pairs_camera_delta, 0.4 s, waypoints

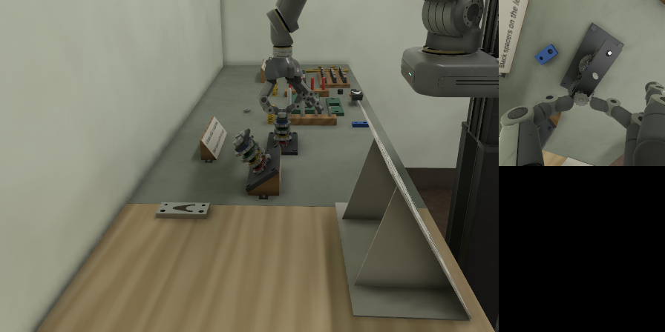R 104 -170 1512, 3 92 39, 93 -17 33, 26, tips 0 -26 158, 30 114 166, 0 23 160, -30 116 164. Base. Camera 552, -3 -92 -38

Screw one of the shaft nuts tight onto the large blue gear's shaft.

position x=-1 y=+0 z=+1 rotation rx=-1.3 ry=-46.5 rz=-19.4 grip=-1 index index_x=+0 index_y=+10 index_z=-9 middle middle_x=+0 middle_y=+0 middle_z=+0 ring ring_x=+0 ring_y=+8 ring_z=-7 | base forward=+0 left=+0 turn_left=+0.0
